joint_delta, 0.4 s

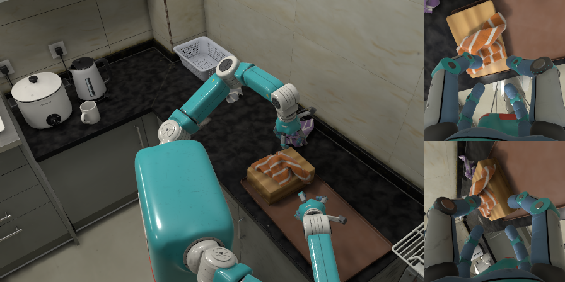R joints 75 77 -57 132 88 -37 -118, 428 -108 210, 34 75 -57, -85 -1 -52, 49, tips 0 -31 123, 31 0 123, 0 31 123, -32 0 123. L joints 121 48 -74 96 -71 100 28, 444 102 310, 19 8 -98, 67 -74 7, 44, tips 0 29 123, 29 0 123, 0 -29 124, -29 0 123. Torso joints 300. Base. Camera -28 -786 1259, 15 71 -69, 96 -27 -7

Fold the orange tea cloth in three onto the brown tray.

R500500500500500500500501t500500500i500500501m500500500r499500500 L456510488510537470608501t500501500i501500500m500500500r499500500 B500500500
